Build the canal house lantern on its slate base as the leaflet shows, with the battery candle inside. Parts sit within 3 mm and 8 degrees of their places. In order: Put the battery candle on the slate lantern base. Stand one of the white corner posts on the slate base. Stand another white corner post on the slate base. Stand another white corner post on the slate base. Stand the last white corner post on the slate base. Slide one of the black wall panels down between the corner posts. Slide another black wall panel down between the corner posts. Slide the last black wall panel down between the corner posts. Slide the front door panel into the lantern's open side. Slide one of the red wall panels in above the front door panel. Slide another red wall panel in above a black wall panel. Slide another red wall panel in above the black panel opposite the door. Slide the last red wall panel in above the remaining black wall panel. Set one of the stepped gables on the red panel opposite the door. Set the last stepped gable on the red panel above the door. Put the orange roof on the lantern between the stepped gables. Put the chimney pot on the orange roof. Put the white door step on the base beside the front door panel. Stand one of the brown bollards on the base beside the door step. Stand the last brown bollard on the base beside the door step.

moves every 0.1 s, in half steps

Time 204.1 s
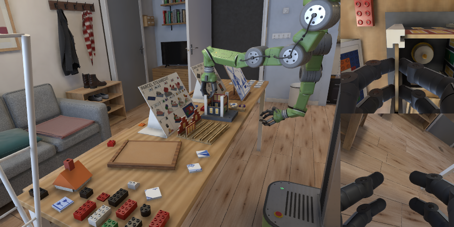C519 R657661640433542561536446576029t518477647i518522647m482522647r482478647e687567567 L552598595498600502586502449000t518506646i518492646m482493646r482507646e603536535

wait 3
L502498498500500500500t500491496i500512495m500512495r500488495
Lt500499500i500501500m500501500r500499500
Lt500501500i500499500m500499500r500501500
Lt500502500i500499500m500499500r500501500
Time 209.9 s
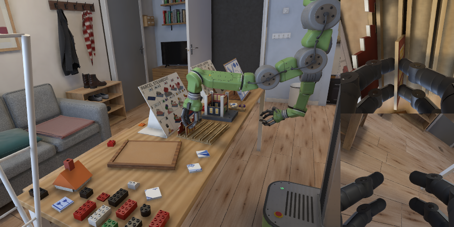C519 R657661640433542561535446576029t518477647i518522647m482522647r482478647e687567568 L517615525486599510581517444000t518508646i518492647m482492646r482508647e601553499

Lt500483491i500525486m500523487r500476486
Lr500477487
L502494500
L502482500
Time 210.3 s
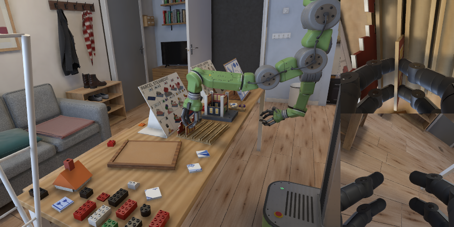C519 R657661640433542561535446576029t518477647i518522647m482522647r482478647e687567568 L517614525486599510581517444000t518507646i518493646m482493646r482507646e601553499

L502466500
L502450500
L502436500
L502430502498506500500
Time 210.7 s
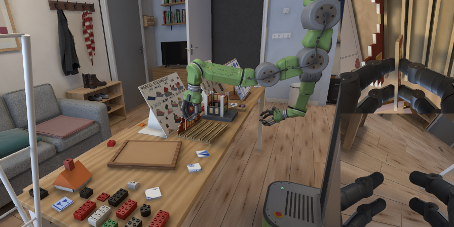C519 R657661640433542561535446576029t518477647i518522647m482522647r482478647e687567568 L517603525485598510581518444000t518507646i518493646m482493646r482507646e601550499

L507424505498514498500
L519412522496528498500
L533402540494544499500
L552402564492560499500
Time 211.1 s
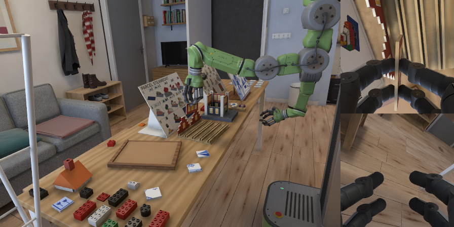C519 R657661640433542561535445576029t518477647i518522647m482522647r482478647e687567568 L522584531488599510564515425000t518507646i518493646m482493646r482507646e600543502

L566410585490570497500
L578428598489574495500
L582442603491578495500
L585460607493580495500
